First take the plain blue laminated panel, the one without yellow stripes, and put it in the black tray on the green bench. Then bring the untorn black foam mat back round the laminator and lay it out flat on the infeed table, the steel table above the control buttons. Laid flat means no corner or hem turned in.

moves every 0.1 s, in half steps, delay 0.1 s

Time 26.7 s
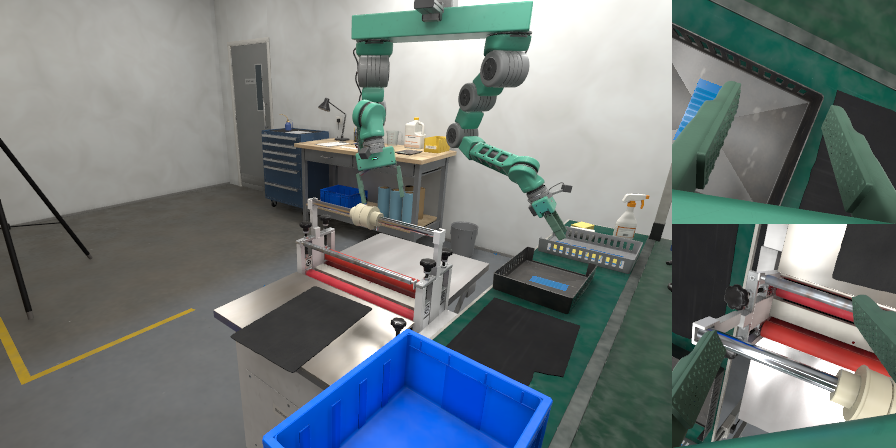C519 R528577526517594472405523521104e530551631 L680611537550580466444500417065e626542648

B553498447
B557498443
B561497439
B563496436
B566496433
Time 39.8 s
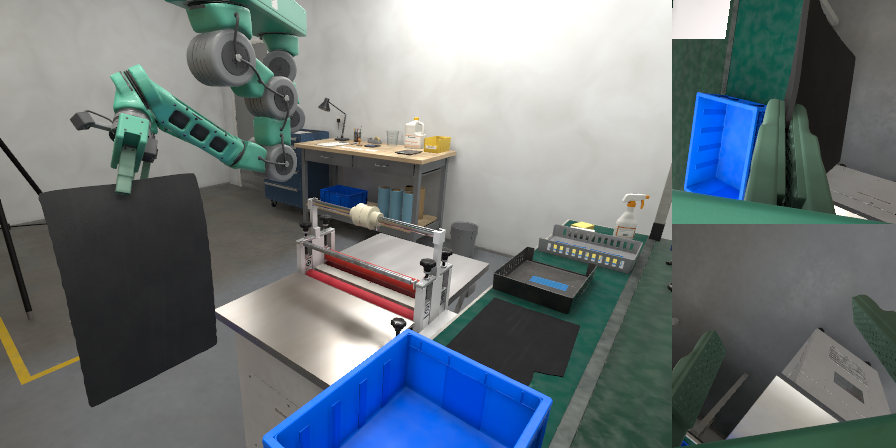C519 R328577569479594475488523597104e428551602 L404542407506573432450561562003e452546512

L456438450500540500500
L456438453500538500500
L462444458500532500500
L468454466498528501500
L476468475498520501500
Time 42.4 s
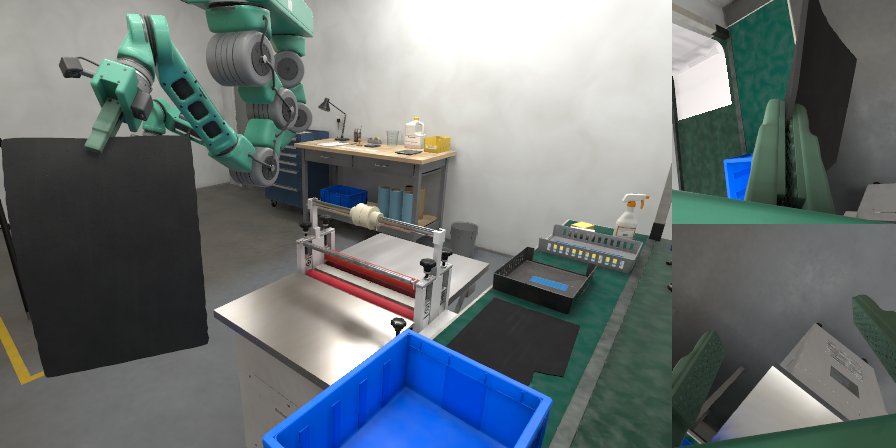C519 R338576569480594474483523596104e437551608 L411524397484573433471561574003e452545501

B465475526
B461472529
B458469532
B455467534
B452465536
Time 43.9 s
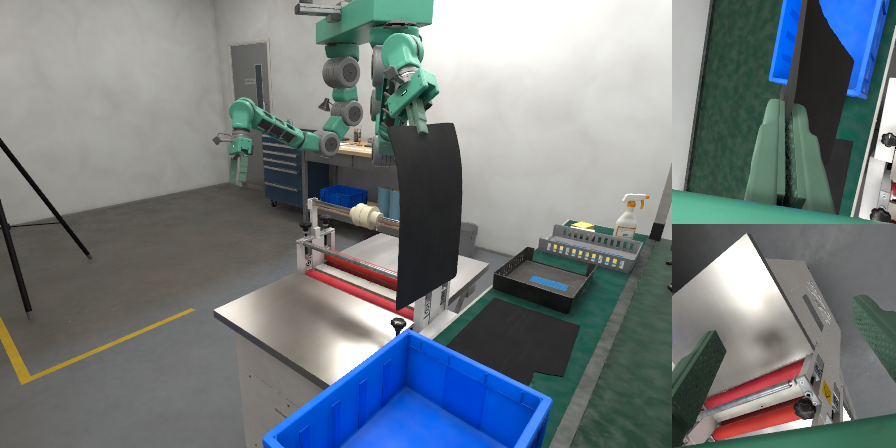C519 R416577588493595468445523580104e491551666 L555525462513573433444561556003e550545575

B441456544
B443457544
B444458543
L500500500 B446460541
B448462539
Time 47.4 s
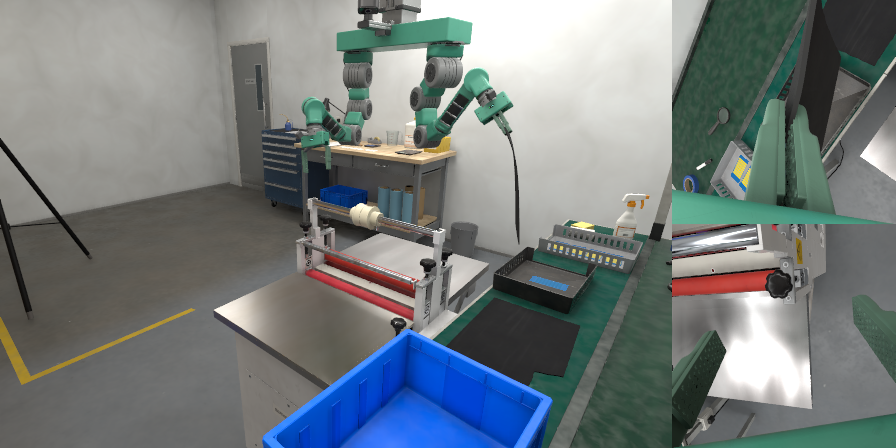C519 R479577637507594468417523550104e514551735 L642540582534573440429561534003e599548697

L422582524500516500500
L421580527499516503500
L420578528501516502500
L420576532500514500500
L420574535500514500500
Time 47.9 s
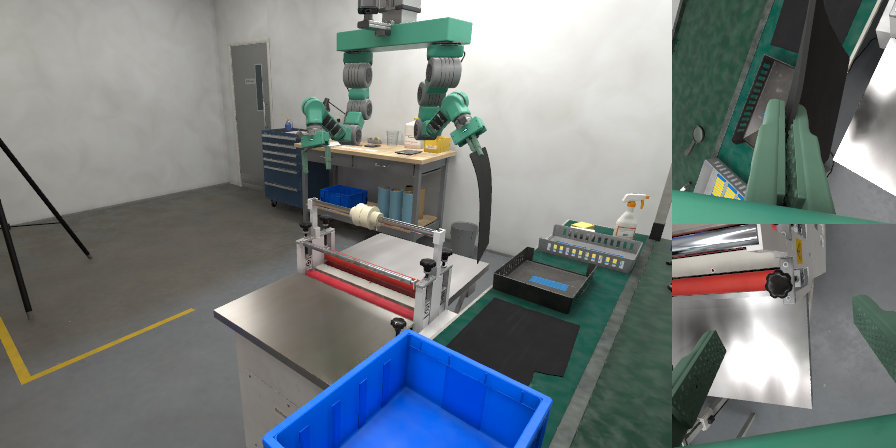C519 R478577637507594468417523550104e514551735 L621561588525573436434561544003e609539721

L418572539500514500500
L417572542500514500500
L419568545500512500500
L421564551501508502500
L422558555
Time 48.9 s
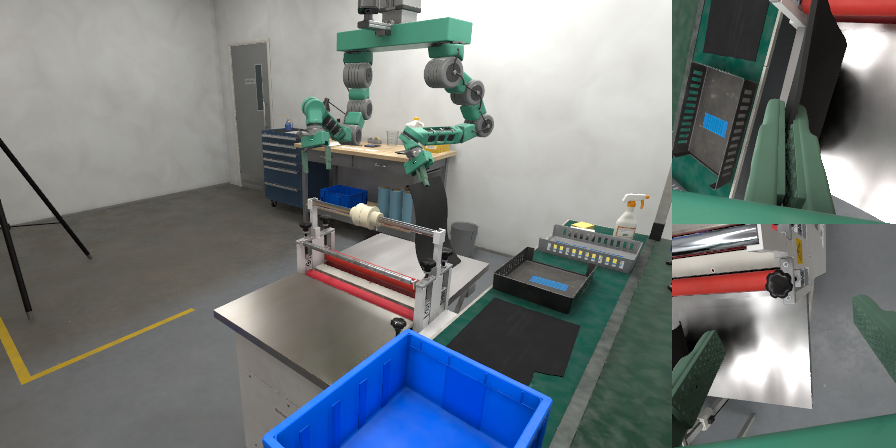C519 R479577636507594468417523550104e514551735 L584591613518572433440562551003e659537693

L431572559501500497500
L434578556499500496500
L438582554498500497500
L443582551498500497500
L446586546499500496500
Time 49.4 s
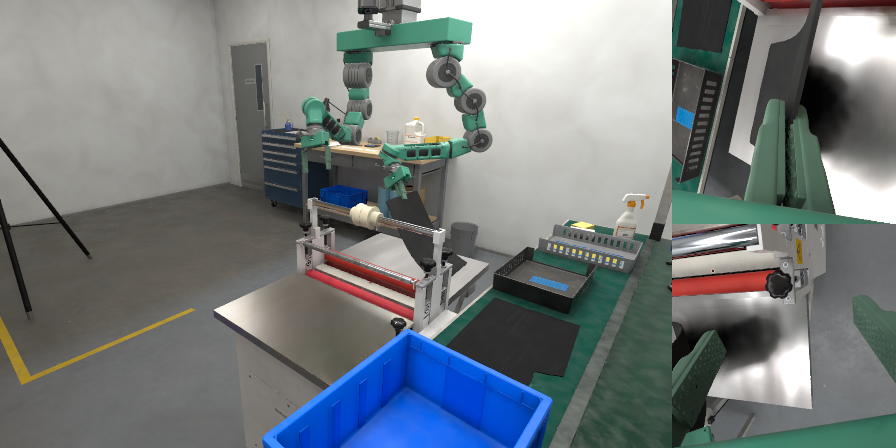C519 R478577636507594468417523550104e514551735 L567610627519570431441564549003e647550669

L448590545499500496500
L453592541497502495500
L458594538497502495500
L462598533498500494500
L464600532498500494500
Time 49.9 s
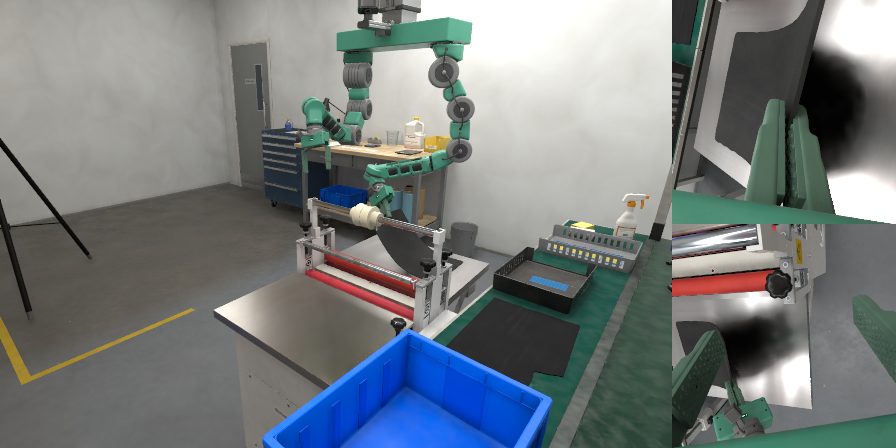C519 R479577636507594468417523550104e514551735 L553636639523566429445569546003e623561666

L466598528497502495500
L472594526497502495500
L477580520497500495500
L481562518
L486544512501500497500
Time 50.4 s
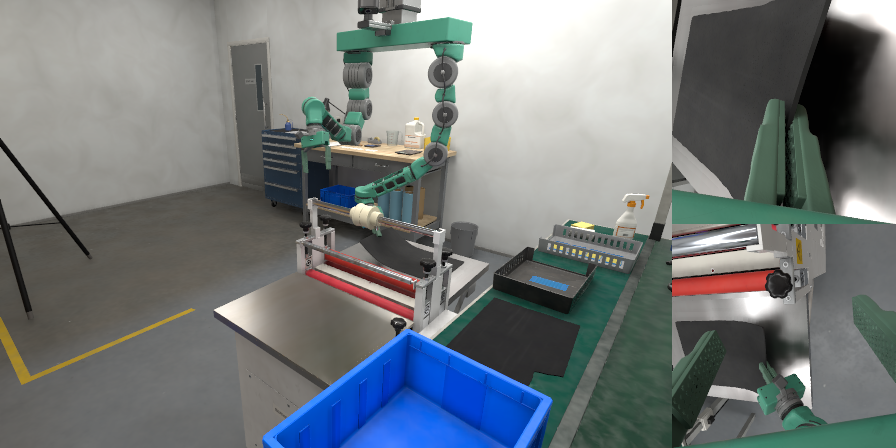C519 R479577637507594468417523550104e514551735 L545659645526562426448574543003e600563672

L493528507
L498514504
hold
L500500500499500498500
hold
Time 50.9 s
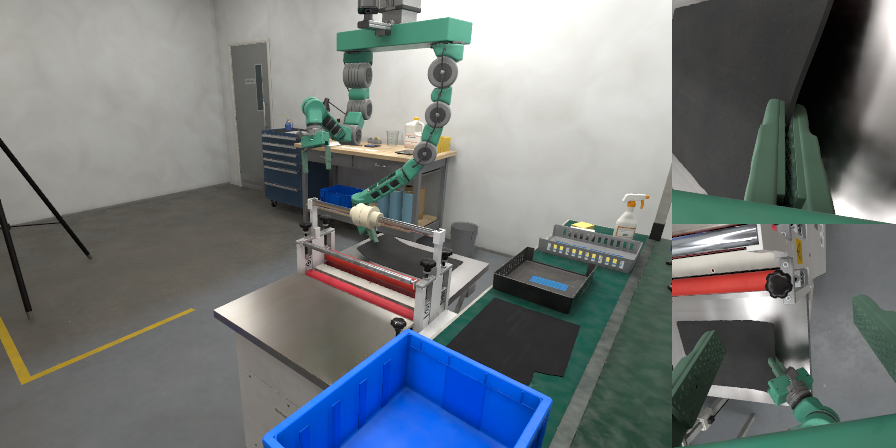C519 R479577636507594468417523550104e514551735 L544664647526562426449574544003e596563673

L500500500
hold
hold
L500500500500500500518
hold
hold
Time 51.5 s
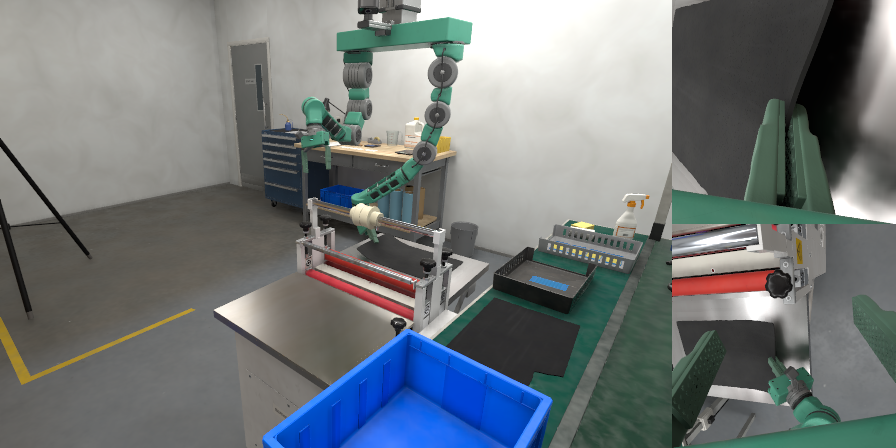C519 R479577636507594468417523550104e514551735 L544664647527562426449574543003e595563673

hold
hold
hold
L498500501
L491496508
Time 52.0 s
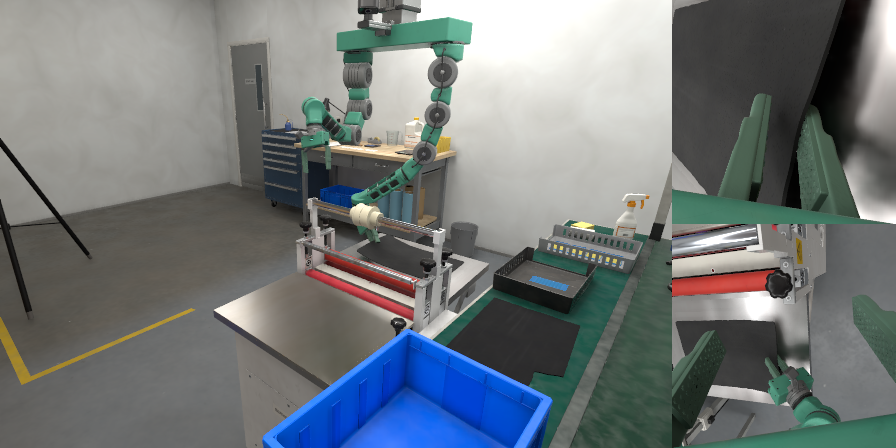C519 R479577636507594468417523550104e514551735 L544664647527562426449574543021e595563673

L481492515
L464486529500502500500
L452478540500502500511
L448456545502500503500
L450432544503500505526
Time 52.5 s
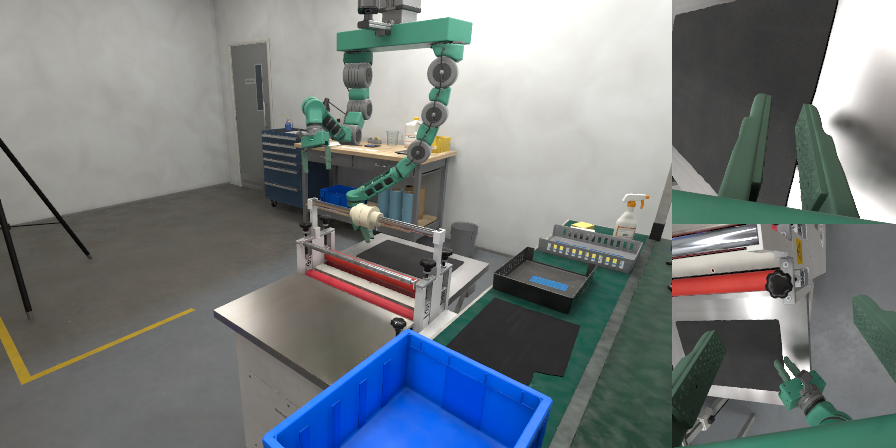C519 R478577637507594468417523550104e514551735 L534659655526562426449574544021e589561676

L464416532506500506500
L472408523507500507534
L480412516506500506500
L486426512503500505523
L490446509502500503500
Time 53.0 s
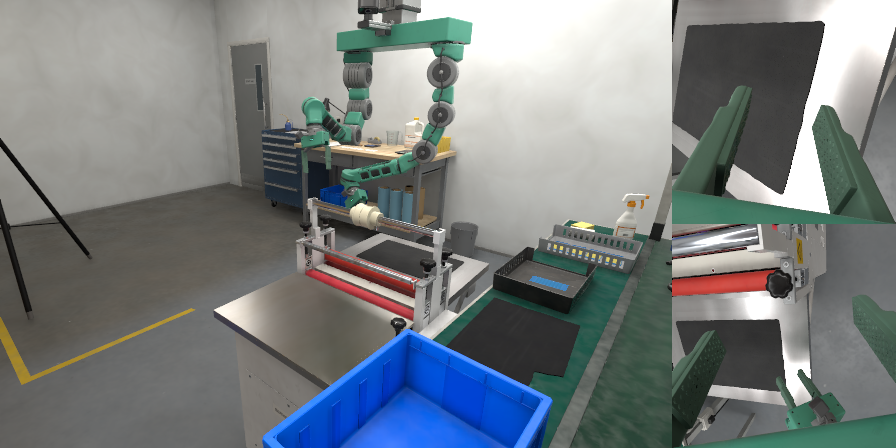C519 R479577636507594468417523550104e514551735 L528639661522567429445569548053e595561674

L492462506502500503500
L495480503
L498492501
hold
hold
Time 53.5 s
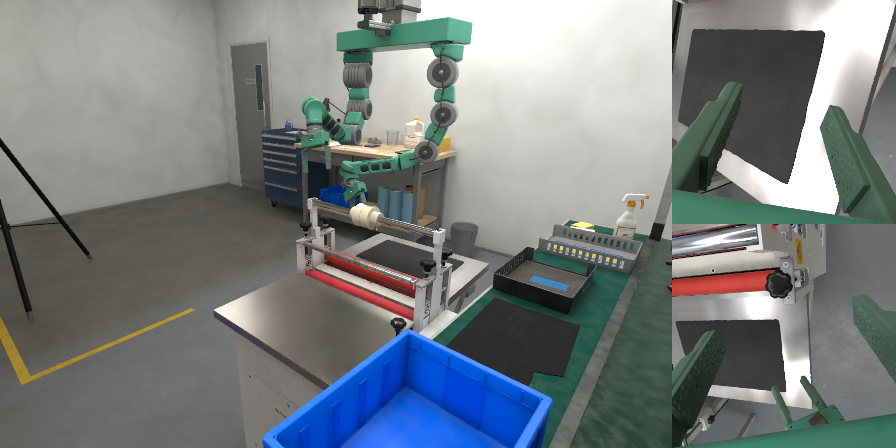C519 R479577637507594468417523550104e514551735 L526632662520569430444567549063e597561673

hold
hold
hold
hold
hold
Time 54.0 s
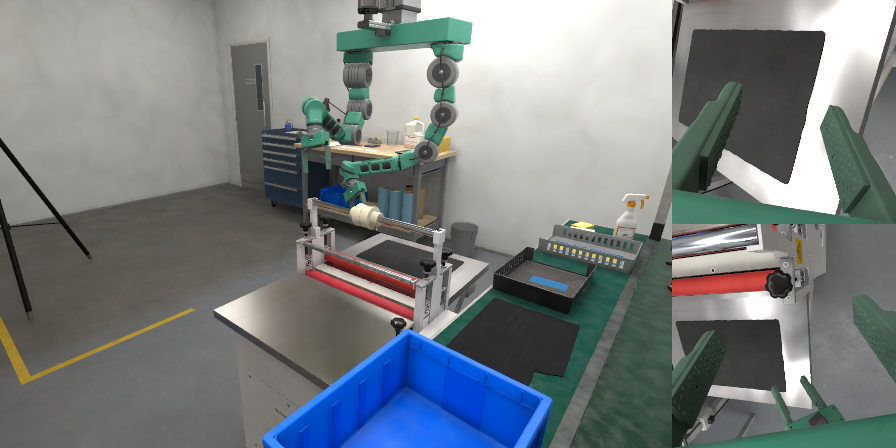C519 R479577636507594468417523550104e514551735 L526632662521568430444567549063e597561673

done
